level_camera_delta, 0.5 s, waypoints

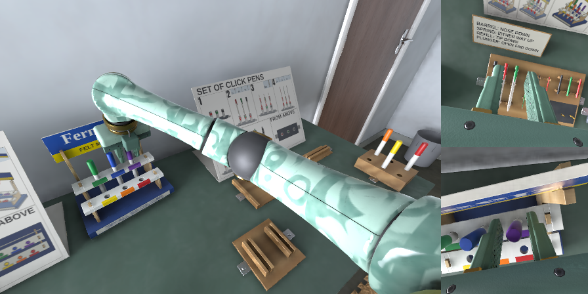R -250 350 434, -23 94 26, 75 0 66, 30. L -529 240 -90, -23 91 35, 83 0 55, 26. Base. Head -33 37. Camera 482, 0 60 80, 100 0 0

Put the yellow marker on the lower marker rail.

R548437492500500500506 L501500500500500500500 B500500500 E501500
